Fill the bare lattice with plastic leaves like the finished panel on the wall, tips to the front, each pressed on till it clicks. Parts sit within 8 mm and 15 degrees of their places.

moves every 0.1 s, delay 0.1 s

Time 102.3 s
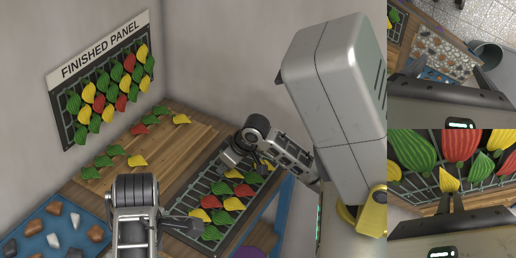C542 R517751490465591522442497419009e595734453 L477685366500600500477500403110e486645296

hold
R500503500
hold
R500502500499500500506
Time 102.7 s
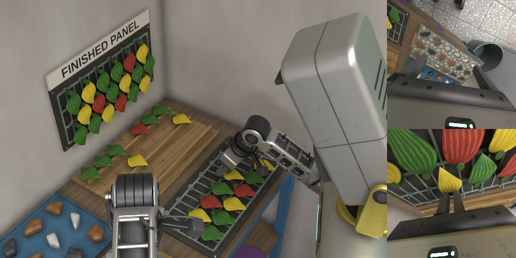C542 R517752490464591522442497419011e595734452 L477685366500600500477500403110e486645296

hold
hold
R500505500500500500492
R500509500
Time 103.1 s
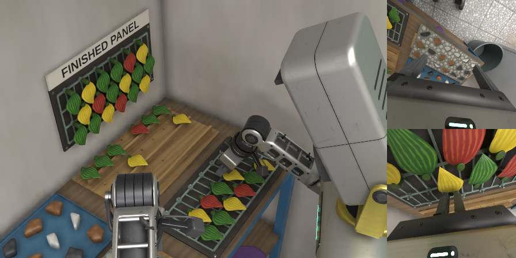C542 R517752490464591521442496419012e595734452 L477685366500600500477500403110e486645296

R500510500
R500511500
R500505500e499502495
R500499500
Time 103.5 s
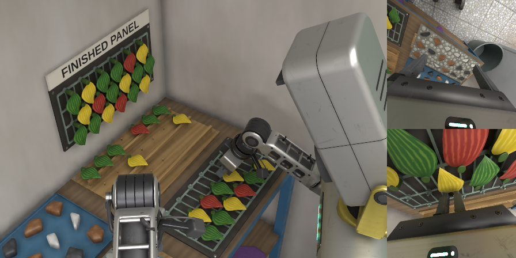C542 R517753490463590522442497419012e595735451 L477685366500600500477500403110e486645296

R500498500
hold
hold
R500498500500500500512
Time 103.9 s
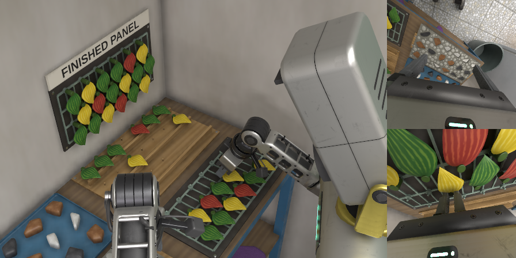C542 R517753490464591521442496419012e595735451 L477685366500600500477500403110e486645296

hold
hold
hold
R499497501
R495491503
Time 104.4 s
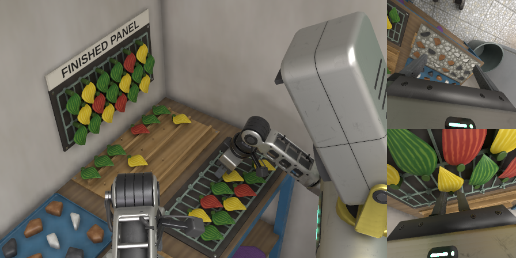C542 R517752490464591521442496419024e594735451 L477685366500600500477500403110e486645296

R489485510501500501500
R481479519502500502500
R475478529503500504500
R472482538505500506500
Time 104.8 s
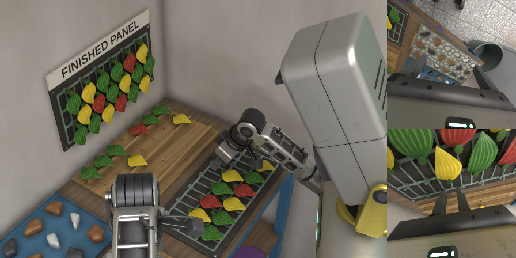C542 R511745496462590523442497419024e586733459 L477685366500600500477500403110e486645296

R472487542506499507500
R473489543507499507500
R476491539507500507500
R480492532507500507500
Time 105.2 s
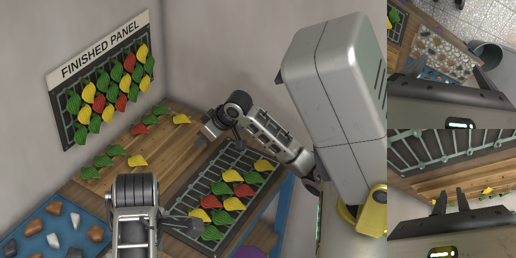C542 R499739514454583530443499418024e578730467 L477685366500600500477500403110e486645296

R485494524506499506500
R490496516
R495498509501500502500
hold
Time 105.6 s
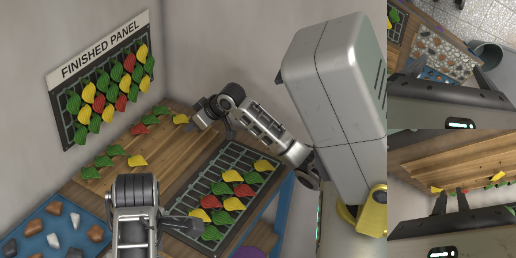C542 R493737523449578535444500417024e575728470 L477685366500600500477500403110e486645296

hold
hold
hold
B499500501
B499500510
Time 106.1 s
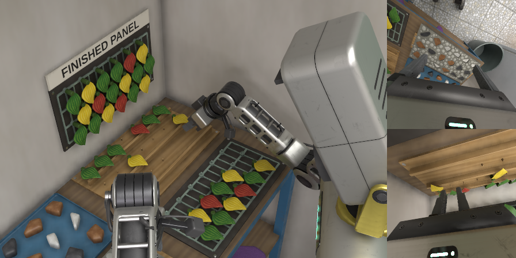C542 R493737524448578535443500418024e575728470 L477685366500600500477500403110e486645296

B500500526
R499500499 L500500499 B501500544
R498500499 B500500556
R498500499 B500500562
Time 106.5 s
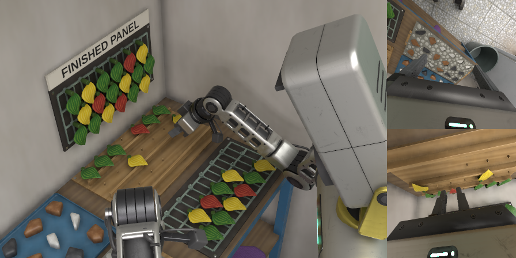C542 R476737513444578529453500412024e564728469 L479685354500600500488500401110e496645286

L501500499 B500500560
B500500551
B500500536
R501500501 L500500501 B500500517
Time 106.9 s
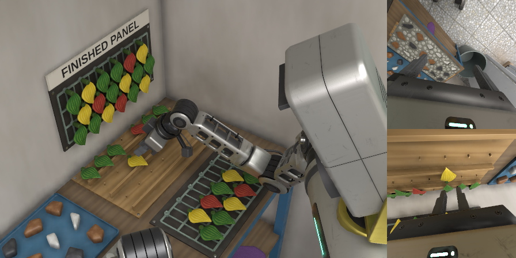C542 R456737495441578520467500406024e550728465 L483685339500600500503500400110e510645274

R502500501
R502500502 L499500502
hold
L500500500
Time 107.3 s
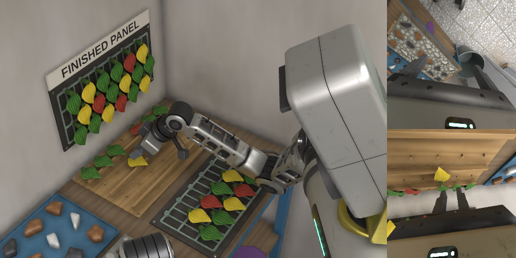C542 R456737495440578520468500405024e550728465 L483685339500600500504500400110e510645274

hold
hold
R501501507500502500500
R502502516500504501500
R503503528501505501500
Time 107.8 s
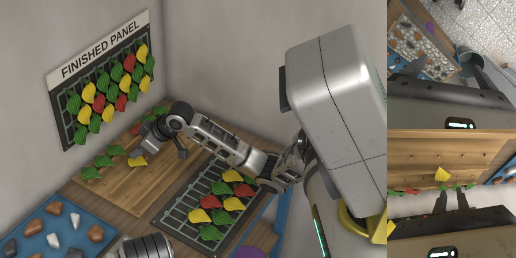C542 R456737497441578521466500406024e550728466 L483685339500600500504500400110e510645274

R504504538501505501500
R505505546501506501500
R506505550501506501500
R506505551501505501500
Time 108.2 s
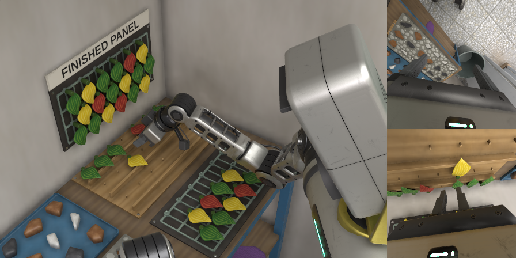C542 R458739514441576527458500409024e550725471 L483685339500600500504500400110e510645274

R506505551501505501500
R506505549500505501500
R506505545500505501500
R505504538501506501500
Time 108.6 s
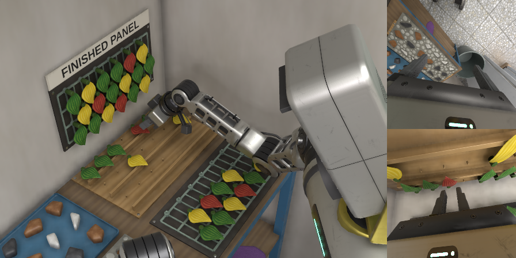C542 R461742536442576531452499412024e547719477 L483685339500600500504500400110e510645274

R504503531501506501500
R503502521501505501500
R502501514501505501500
R501501507
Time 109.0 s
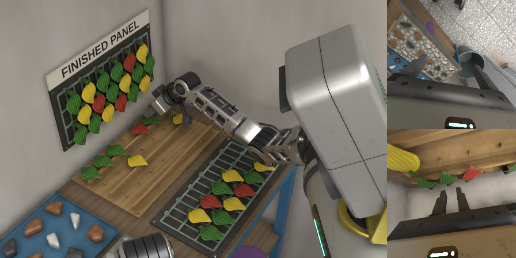C542 R462743547444574536446500416024e545716479 L483685339500600500504500400110e510645274

hold
hold
hold
R498504501
R494508503
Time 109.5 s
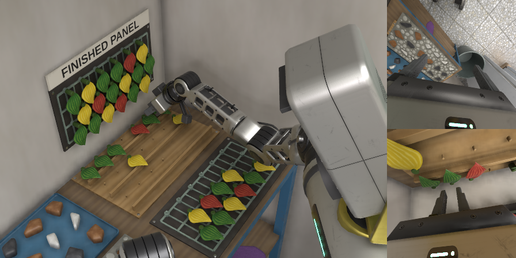C542 R462743549444574538444500417024e545716480 L483685339500600500504500400110e510645274

R490512505
R488515507
R488515507
R490512506501500500496
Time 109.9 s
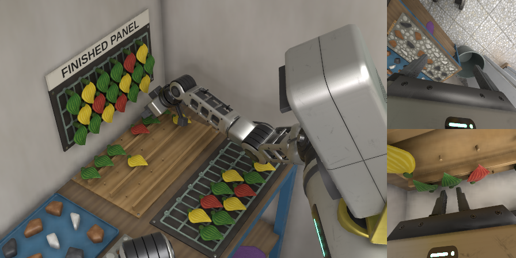C542 R458749551444574537444500417024e539713480 L483685339500600500504500400110e510645274

R494508504
R496506503500500500496
hold
R499501500500500500496
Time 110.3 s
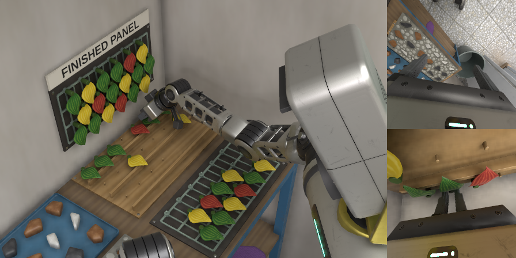C542 R456752553444574538444500417016e536711480 L483685339500600500504500400110e510645274

R500500500
R500500500500500500497
R500500500
R500500500500500500497
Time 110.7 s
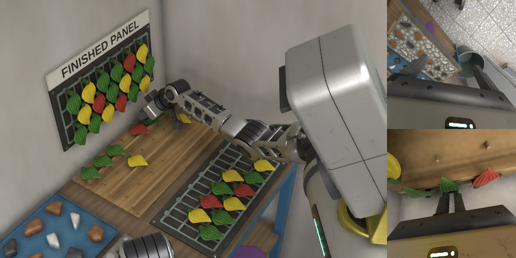C542 R456752553444574538444500417011e536711480 L483685339500600500504500400110e510645274

R500500500500500500497
hold
R500500500500500500497
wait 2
R500496500
R501491499
R504487498500500500497
